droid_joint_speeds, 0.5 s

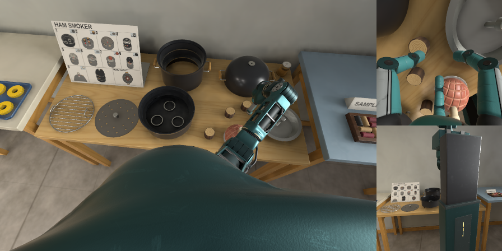R joints 52 34 73 32 -74 128, 468 -401 93, 9 -9 -99, -100 2 -9, 58, tips 0 -38 153, 32 18 152, -32 18 152. Torso joints 642. Base. Camera 92 -11 776, 44 -8 -89, -17 -99 0

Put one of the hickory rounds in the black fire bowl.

[-0.21, 0.36, -0.58, -0.33, 0.25, 0.57, 0.61, 0.000, 0.000, 0.000, 0.000, 0.000, 0.000, 0.000, 0.000, 0.000, 0.000, 0.000, 0.000, 0.000]
